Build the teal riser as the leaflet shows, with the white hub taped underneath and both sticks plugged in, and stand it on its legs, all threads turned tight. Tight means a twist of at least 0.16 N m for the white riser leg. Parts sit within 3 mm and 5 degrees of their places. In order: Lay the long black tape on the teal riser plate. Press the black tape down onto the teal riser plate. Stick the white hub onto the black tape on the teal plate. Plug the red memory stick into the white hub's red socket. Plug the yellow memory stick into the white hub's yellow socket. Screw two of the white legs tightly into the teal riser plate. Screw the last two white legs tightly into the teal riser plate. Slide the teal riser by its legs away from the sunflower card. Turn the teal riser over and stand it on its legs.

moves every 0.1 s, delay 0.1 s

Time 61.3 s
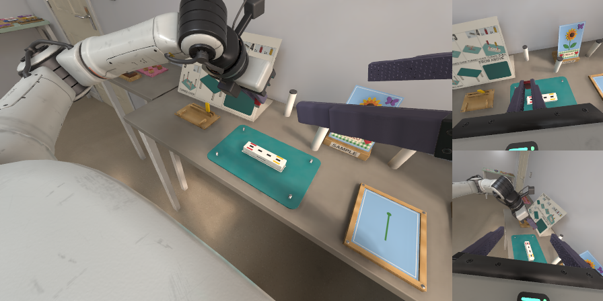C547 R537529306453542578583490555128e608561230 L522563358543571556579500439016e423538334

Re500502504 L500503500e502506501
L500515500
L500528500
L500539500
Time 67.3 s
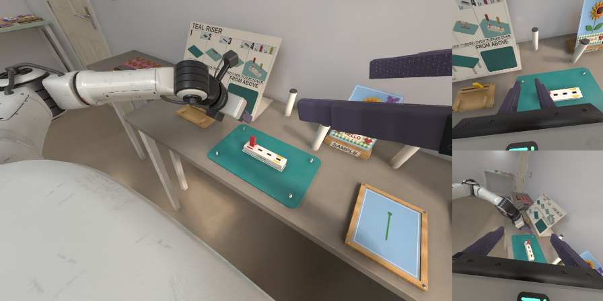C547 R537527305453542578583490555128e608559231 L512586372543571556580500440040e408543327

L468500542
L468500542
L468500542501499500500
L468500541
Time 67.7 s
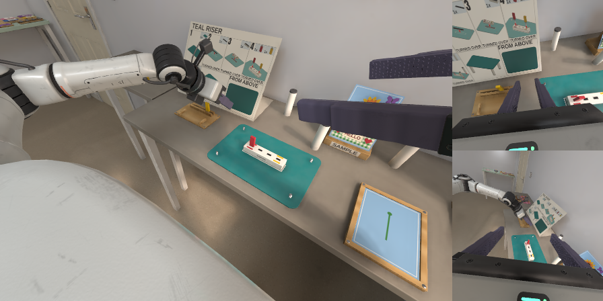C547 R537527305453542578583490555128e608559231 L496586393542571556580500440040e400540321

L469502540
L472506537
L482516523
L493522509500499500500
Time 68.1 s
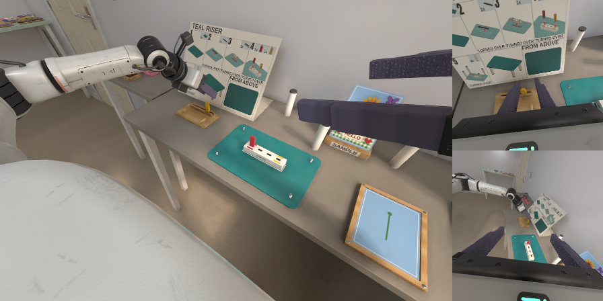C547 R537527305453542578583490555128e608559231 L483588410542570557581500441040e399540320

L499516501
hold
hold
L500500500
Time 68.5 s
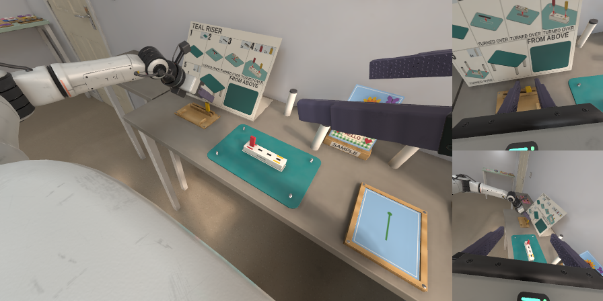C547 R537527305453542578583490555128e608559231 L482594411542571557581500441040e399541321

hold
hold
L501512502
L501523503
L501526503
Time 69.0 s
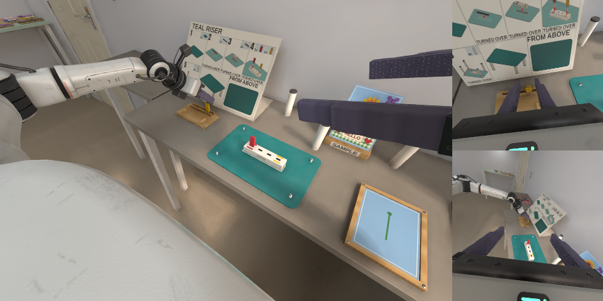C547 R537527305453542578583490555128e608559231 L482599411542571557581500441040e400542321

L500522501
L500513500
hold
L500500500
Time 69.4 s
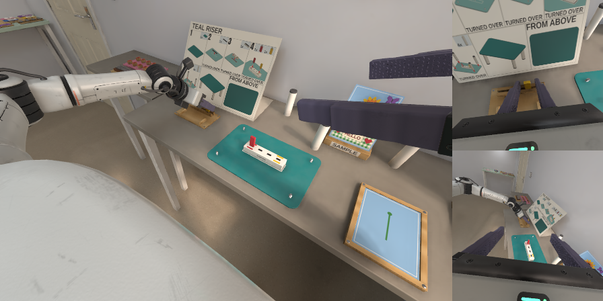C547 R537527305453542578583490555128e608559231 L482605412542571557581500441040e401544322

L500500500500500500460
hold
hold
hold
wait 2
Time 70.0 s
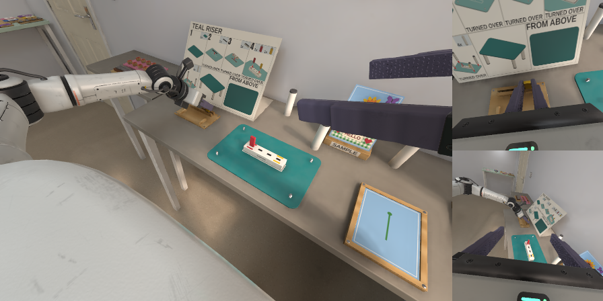C547 R537527305453542578583490555128e608559231 L482605412542571557581500441016e401544322

hold
hold
L500483500
L502468498
L512468486
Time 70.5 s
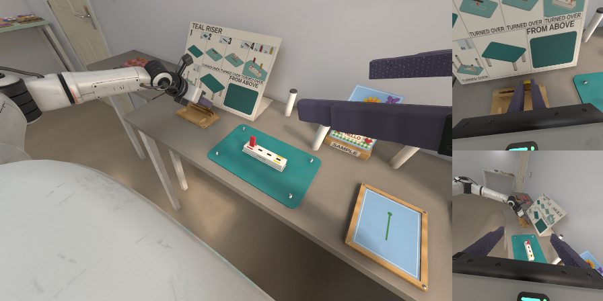C547 R537527305453542578583490555128e608559231 L482600412542570558581500442016e401543321

L524476473e500493501
L530485465e503495503
L534492460500501500500
L536495458
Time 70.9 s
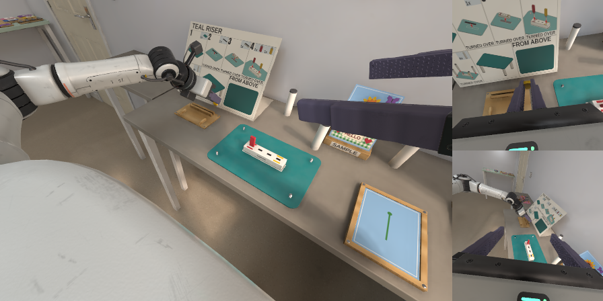C547 R537527305453542578583490555128e608559231 L495590397542571557581500441016e401540322

L536494459
L536495459
L536495459500501500500
L535495459
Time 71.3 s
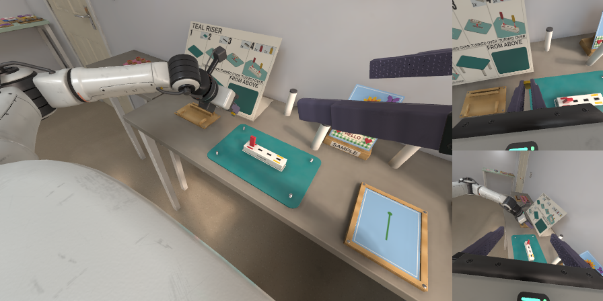C547 R537527305453542578583490555128e608559231 L509588381542570557581500441016e406542326

L535495459e531505516
L536495459
L536494459499501500500
L536495459
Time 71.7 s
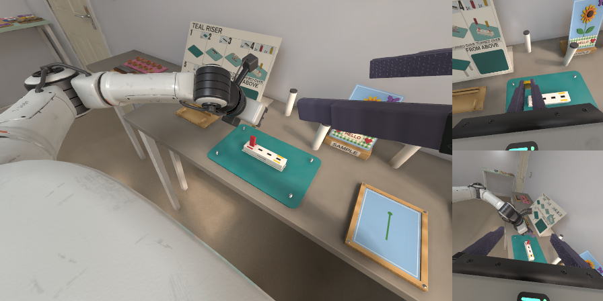C547 R537527305453542578583490555128e608559231 L525586362542570557580500440016e420545333

L535497460500501500500
L530509465
L524522473
L513529485e516513498
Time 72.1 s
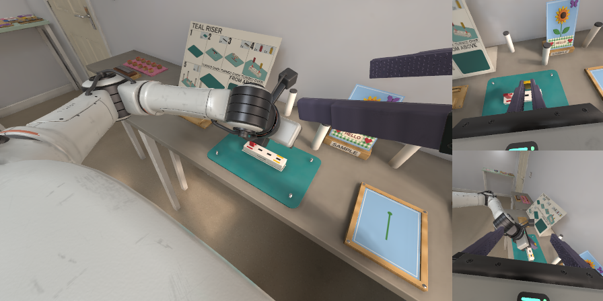C547 R537527305453542578583490555128e608559231 L541589345543571556580500440016e444552337

L504528495
L500517499
L499506500
hold
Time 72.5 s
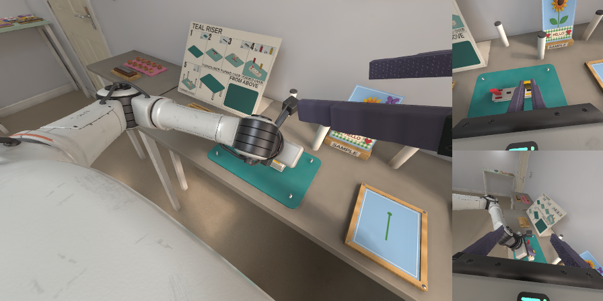C547 R537527305453542578583490555128e608559231 L542597343543571556580500439016e444556336

hold
L500503501
L500506502
L500507501
L500505500
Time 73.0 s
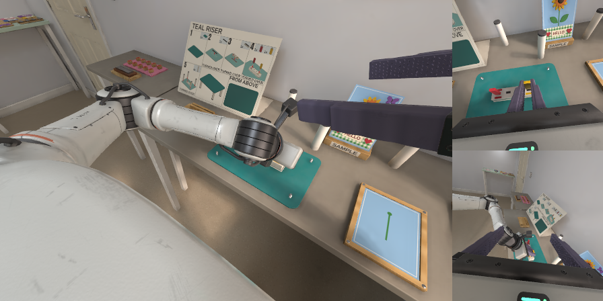C547 R537527305453542578583490555128e608559231 L542599344543571556579500439016e444556336

L500504500
L500504500
L500504500
L500506500
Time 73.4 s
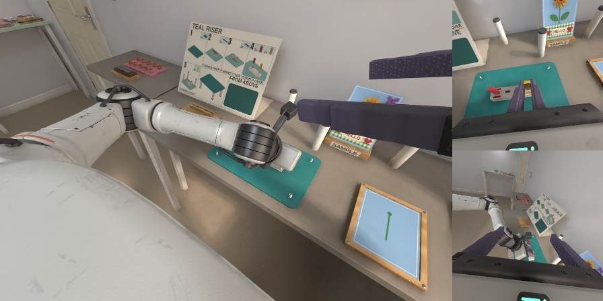C547 R537527305453542578583490555128e608559231 L542600344543570556579500439016e444557336

L500508500
L500509500
L500511501
L500513501
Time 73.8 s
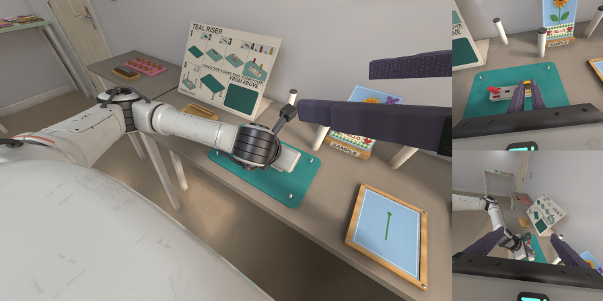C546 R537527306453542578583490555128e608559231 L542601344544570557580500439016e444558336

L500514501
L500515501
L500516501
hold
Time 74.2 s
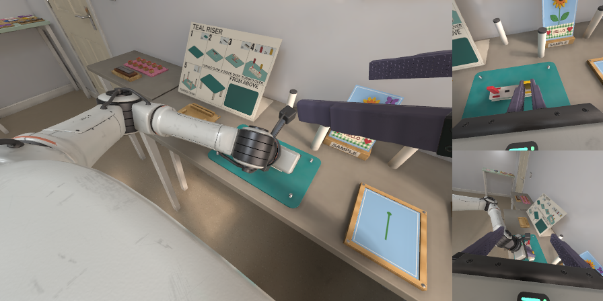C546 R537527306453542578583489555128e608559232 L542601344544569558579500439016e444558336

hold
hold
hold
hold
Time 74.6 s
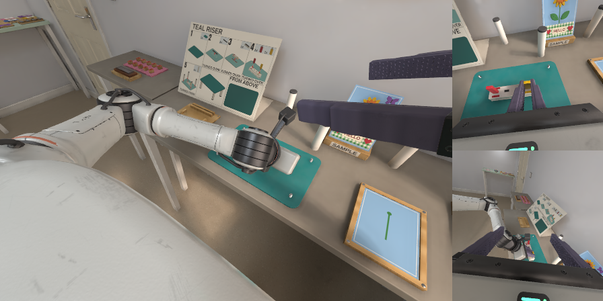C546 R537527306453542578583489555128e608559232 L542602344544569557579500439016e444559335

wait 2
L500508501
L500505501
L500502501
L500501501
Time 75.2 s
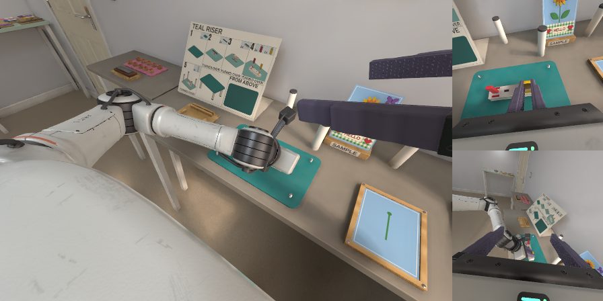C547 R537527306453542578583490555128e608559231 L542602344544570557579500439016e443558335

L500500501
L500499500
hold
L500498500
hold
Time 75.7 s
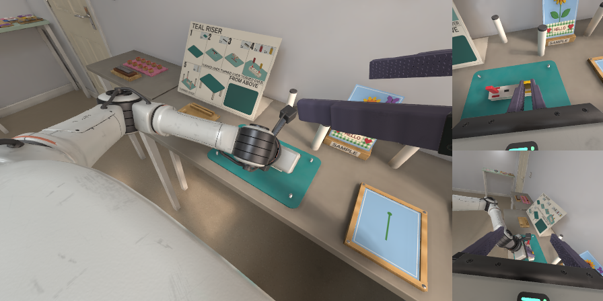C547 R537527305453542578583490555128e608559231 L542602344543571556579500439016e443558335

hold
L500500500
hold
hold
hold
L500500500500500500524
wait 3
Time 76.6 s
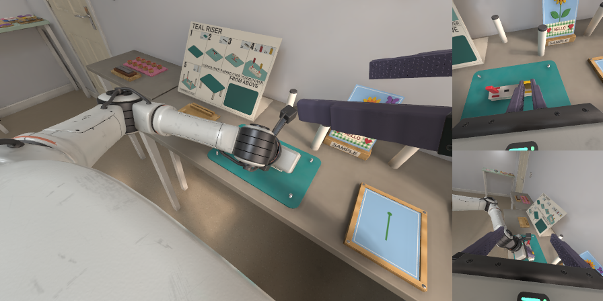C547 R537527305453542578583490555128e608559231 L542602344543571556579500439039e444558335

hold
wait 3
L499487500
L499473500500501500500
L500465498500503501500
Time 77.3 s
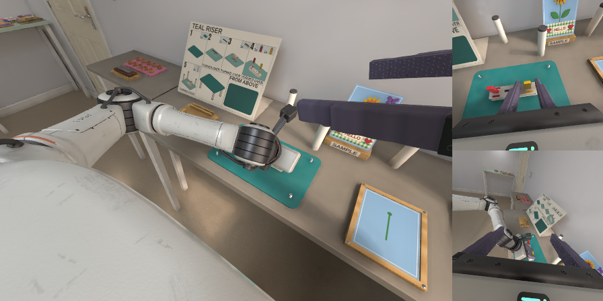C547 R537527305453542578583490555128e608559231 L542600344543571556579500439040e444557335

L499465495499507502500
L498474490498513502500
L497486486497518503500
L497492486497519503500
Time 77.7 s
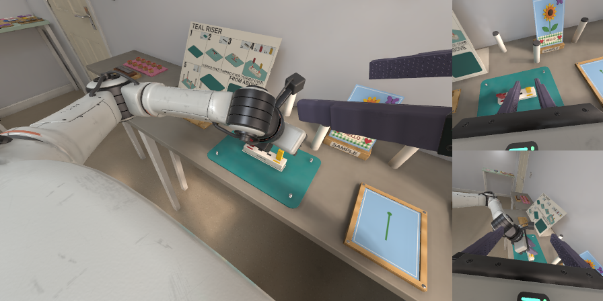C547 R537527305453542578583490555128e608559231 L541585340549573548569501428040e438549337

L498494488498517502500
L499496490498513502500
L499498493499509502500
L499499496499505501500
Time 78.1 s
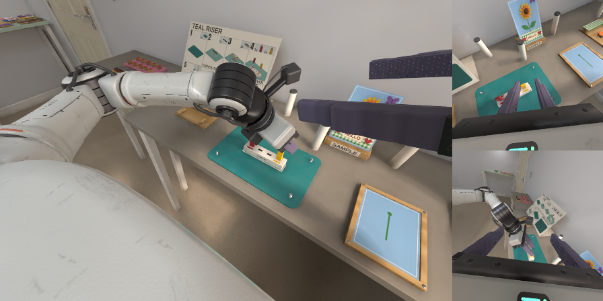C547 R537527305453542578583490555128e608559231 L540583335556576533550500414040e433546336

hold
hold
hold
B504500500
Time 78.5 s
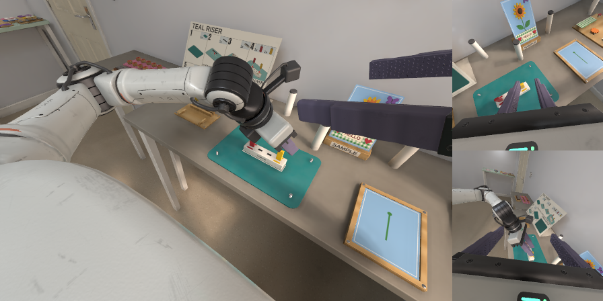C547 R537527305453542578583490555128e608559231 L540583335556577531548500412040e432546336

B514500500
B528500499
B542500499
B552500499
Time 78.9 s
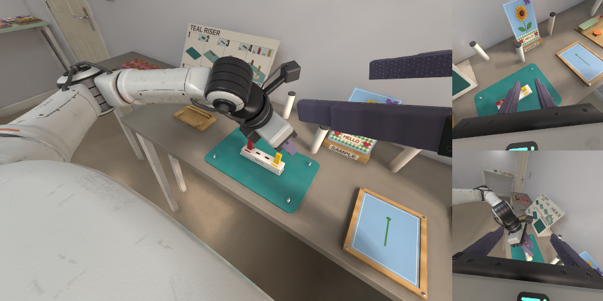C546 R537527305454542578583489555128e610559234 L540583335556577531548500412040e434546339

L501501501500500500500 B557500499
B557500499
B553500499
B545500499
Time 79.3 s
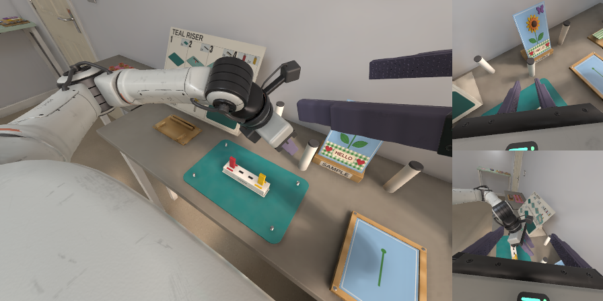C547 R537527305453542578583490555128e608559231 L540583335556577531548500412040e432546336

B533500499
B519500500
hold
hold
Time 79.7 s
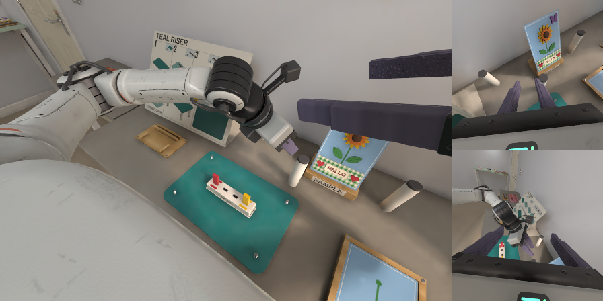C547 R537528305453542578583490555128e608559231 L540583334556577531548500412040e431546336

hold
hold
hold
hold
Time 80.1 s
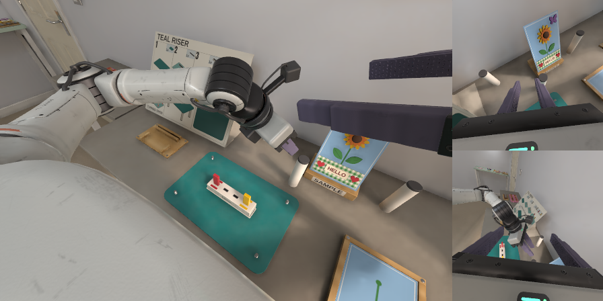C547 R537527305453542578583490555128e608559231 L540583335556577531548500412040e432546336

hold
R512509501496498496460 L500496500496495500510
R525520502492497491460 L499491500492490500500
R536528502488495487460 L499487501488485499500
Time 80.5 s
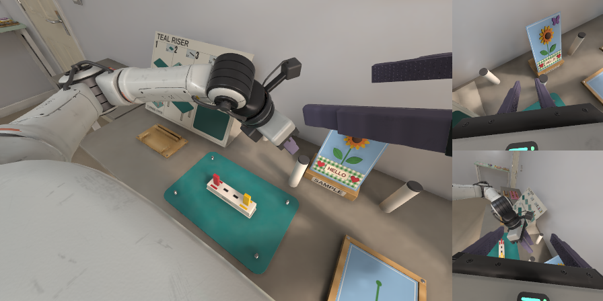C547 R542532306455550574581488558128e610558229 L540581335554578530555495416040e434546337

R543533502485494484500 L499485502486481499500
R546534502485494482500 L499488509484477500500
R548534502485495482460 L499493515482475500500
R548535502484494483462e506480498 L498498520482473500500
